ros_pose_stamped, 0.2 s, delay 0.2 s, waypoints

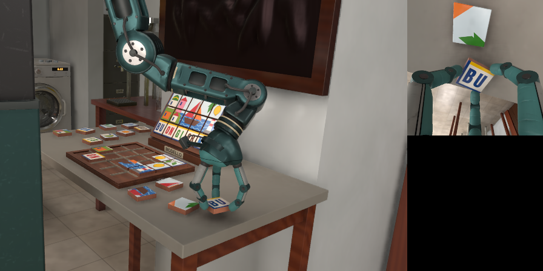R 279 -231 837, 1 -1 -100, 100 3 0, 55, tips 0 -33 152, 33 19 152, -31 18 152. Base. Camera -206 -912 1195, 52 82 -24, 85 -52 6
pose: {position: {x: 0.2791, y: -0.2310, z: 0.8374}, orientation: {x: 0.698, y: 0.716, z: 0.000, w: 0.004}}
gripper: {position: 0.0548}
thumb: {thumb_x: 0.0000, thumb_y: -0.0330, thumb_z: 0.1517}
index: {index_x: 0.0327, index_y: 0.0189, index_z: 0.1522}
middle: {middle_x: -0.0315, middle_y: 0.0182, middle_z: 0.1520}
base: {forward: 0.0000, left: 0.0000, turn_left: 0.000}

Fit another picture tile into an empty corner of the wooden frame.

pose: {position: {x: 0.2847, y: -0.2082, z: 0.8646}, orientation: {x: 0.723, y: 0.682, z: 0.017, w: 0.106}}
gripper: {position: 0.0403}
thumb: {thumb_x: 0.0000, thumb_y: -0.0266, thumb_z: 0.1498}
index: {index_x: 0.0203, index_y: 0.0113, index_z: 0.1485}
middle: {middle_x: -0.0200, middle_y: 0.0113, middle_z: 0.1482}
base: {forward: -0.0002, left: 0.0000, turn_left: 0.000}
